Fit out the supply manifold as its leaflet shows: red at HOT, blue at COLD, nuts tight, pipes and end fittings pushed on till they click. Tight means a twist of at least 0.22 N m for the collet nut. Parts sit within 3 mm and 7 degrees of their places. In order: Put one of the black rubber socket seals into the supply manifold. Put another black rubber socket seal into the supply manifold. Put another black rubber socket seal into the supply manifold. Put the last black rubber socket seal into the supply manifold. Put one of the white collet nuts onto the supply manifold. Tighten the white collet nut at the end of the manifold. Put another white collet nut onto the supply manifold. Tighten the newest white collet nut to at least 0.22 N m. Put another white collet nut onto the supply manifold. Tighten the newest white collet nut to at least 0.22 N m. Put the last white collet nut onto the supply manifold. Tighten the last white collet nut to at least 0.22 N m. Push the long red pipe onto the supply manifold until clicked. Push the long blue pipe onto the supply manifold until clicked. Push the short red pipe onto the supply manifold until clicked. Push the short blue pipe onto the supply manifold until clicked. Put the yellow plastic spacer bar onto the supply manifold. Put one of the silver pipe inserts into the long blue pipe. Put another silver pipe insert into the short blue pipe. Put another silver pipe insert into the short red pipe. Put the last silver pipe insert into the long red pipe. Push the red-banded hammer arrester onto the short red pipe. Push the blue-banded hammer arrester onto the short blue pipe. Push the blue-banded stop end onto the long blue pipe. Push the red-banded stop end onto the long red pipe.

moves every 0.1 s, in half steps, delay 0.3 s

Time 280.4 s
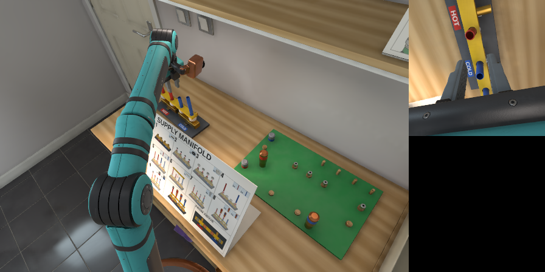C551 R447669446491599511574500567026

R619518434495498495500
R617518425495500495500
R612520420495500495500
R610522417496500492500
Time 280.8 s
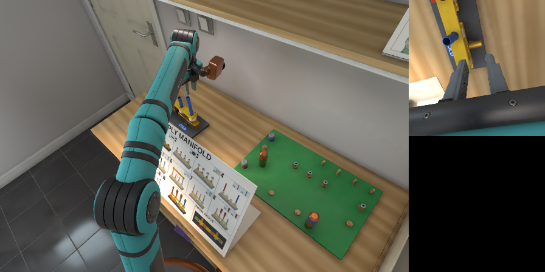C551 R470670438491599509574500568026

R609522413494500494500
R608520411494500493500
R606522411494500493500
R604522409495500493500
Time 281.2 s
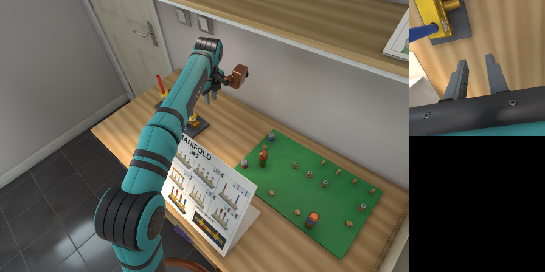C551 R488674426494600506573500568026

R605522409
R605520410494500494500
R605520412
R604522412496500495500
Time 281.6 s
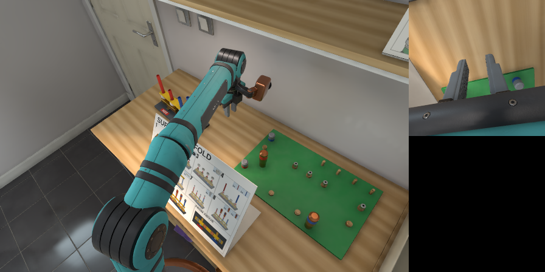C551 R507678410497600503573500568026

R605522412
R605522410
R604522412498500499500
R604526413
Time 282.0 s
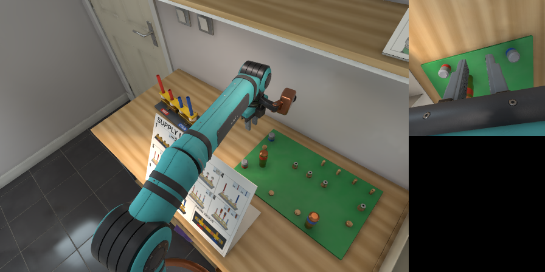C551 R528683393499600501573500568026

R601532416
R594540420
R583544429
R557544449
